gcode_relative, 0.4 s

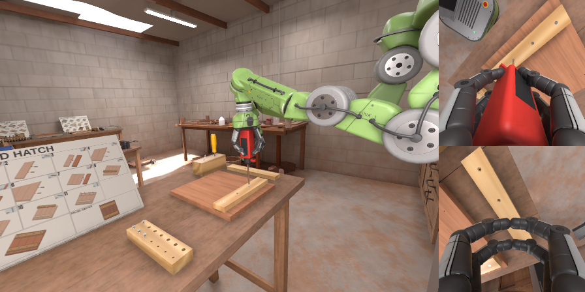R 599 -244 107, -1 0 -100, -67 -74 0, 0, tips 18 -8 130, 18 5 130, -18 6 130, -18 -7 130. L 540 7 179, -4 -4 -100, 85 52 -5, 18, tips 21 16 144, 18 -18 145, -18 -16 145, -18 18 145. Base. Camera 288 699 364, 46 -86 -21, -89 -46 -6

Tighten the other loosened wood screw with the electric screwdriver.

T1 G91 G1 X-0.7 Y-0.1 Z0.5
T2 G91 G1 X12.8 Y43.3 Z28.8 A0.0 B0.0 C0.0 S3.0
